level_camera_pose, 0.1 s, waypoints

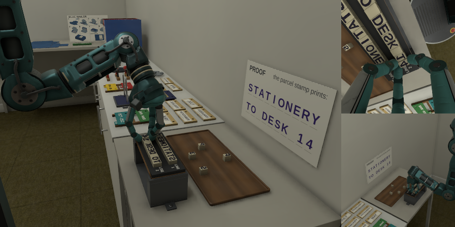R -58 338 645, 1 100 -3, -75 3 66, 14, tips 0 -8 153, 25 14 154, -7 4 152. Base. Camera 1173, 0 39 92, 100 0 0
R485585411501600497425503566014t500500500i500500500m500500500 B500500500

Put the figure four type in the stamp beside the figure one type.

R486584412502600497425504566000t500500499i499499499m501499499
